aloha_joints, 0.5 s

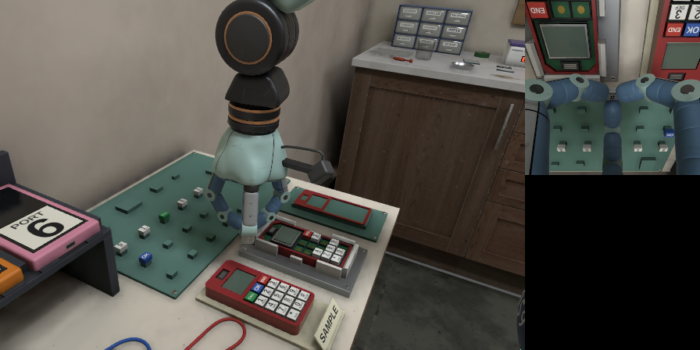R joints -5 29 116 -1 27 -50, 423 41 38, 1 0 -100, 55 84 1, 9, tips 0 -13 133, 11 6 133, -11 6 133. Torso joints 280. Base. Camera 252 431 345, 33 -82 -46, -92 -40 6
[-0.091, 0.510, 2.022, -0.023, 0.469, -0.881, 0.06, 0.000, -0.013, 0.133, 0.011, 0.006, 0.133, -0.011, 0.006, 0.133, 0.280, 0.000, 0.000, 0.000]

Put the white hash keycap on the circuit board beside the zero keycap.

[0.009, 0.364, 2.388, 0.006, 0.256, -1.007, 0.00, 0.000, -0.008, 0.130, 0.005, 0.003, 0.128, -0.006, 0.002, 0.129, 0.280, 0.000, 0.000, 0.000]
